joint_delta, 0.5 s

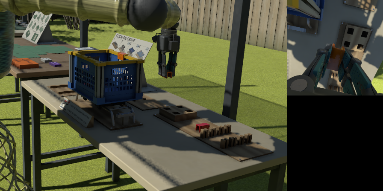R joints 85 49 89 102 -95 -86 -35, 755 -226 223, 1 -1 -100, 100 -3 1, 25. Torso joints 720. Base. Camera -112 -1554 562, 48 83 -27, 87 -49 5

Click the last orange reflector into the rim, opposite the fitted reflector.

R552499518603553449588475 T497 B500500500
